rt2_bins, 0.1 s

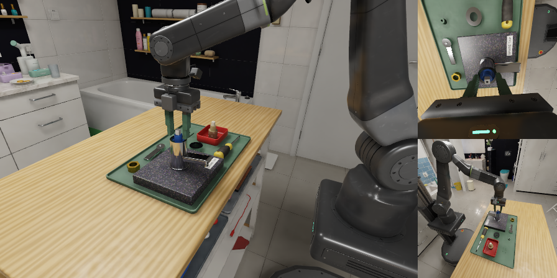R 558 103 143, 0 0 -100, -100 0 0, 38. Base. Camera 240 570 419, 38 -80 -47, -89 -45 3

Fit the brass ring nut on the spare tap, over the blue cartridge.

0 131 129 138 128 128 128 146 128 128 128
